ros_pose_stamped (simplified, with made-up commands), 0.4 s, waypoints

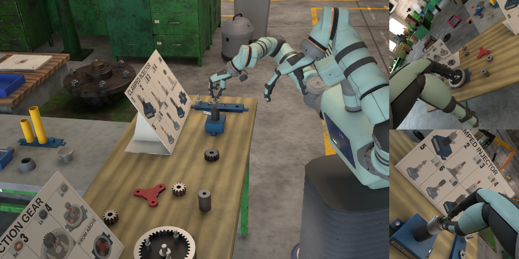R 511 -330 148, 13 -6 -99, 93 -33 15, 2, tips 13 29 105, 13 49 106, 6 37 56. L 424 171 393, 0 0 -100, -100 0 0, 81, tips 13 10 103, 18 -89 104, 3 -90 105. Base. Camera 780 1052 880, -11 -84 -53, -99 16 -5
right_pose: {position: {x: 0.5114, y: -0.3301, z: 0.1479}, orientation: {x: 0.815, y: 0.575, z: 0.039, w: 0.062}}
right_gripper: {position: 0.0017}
right_thumb: {thumb_x: 0.0134, thumb_y: 0.0289, thumb_z: 0.1047}
right_index: {index_x: 0.0134, index_y: 0.0494, index_z: 0.1060}
right_middle: {middle_x: 0.0055, middle_y: 0.0370, middle_z: 0.0563}
left_pose: {position: {x: 0.4238, y: 0.1713, z: 0.3933}, orientation: {x: 0.707, y: -0.707, z: -0.001, w: 0.000}}
left_gripper: {position: 0.0806}
left_thumb: {thumb_x: 0.0127, thumb_y: 0.0103, thumb_z: 0.1033}
left_index: {index_x: 0.0178, index_y: -0.0890, index_z: 0.1043}
left_middle: {middle_x: 0.0034, middle_y: -0.0895, middle_z: 0.1052}
base: {forward: 0.0000, left: 0.0000, turn_left: 0.000}

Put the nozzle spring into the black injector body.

right_pose: {position: {x: 0.5147, y: -0.3311, z: 0.1402}, orientation: {x: 0.817, y: 0.576, z: 0.011, w: 0.024}}
right_gripper: {position: 0.0000}
right_thumb: {thumb_x: 0.0124, thumb_y: 0.0339, thumb_z: 0.1037}
right_index: {index_x: 0.0142, index_y: 0.0442, index_z: 0.1045}
right_middle: {middle_x: 0.0055, middle_y: 0.0369, middle_z: 0.0573}
left_pose: {position: {x: 0.4245, y: 0.1706, z: 0.3927}, orientation: {x: 0.707, y: -0.707, z: 0.000, w: 0.000}}
base: {forward: 0.0009, left: 0.0003, turn_left: 0.000}
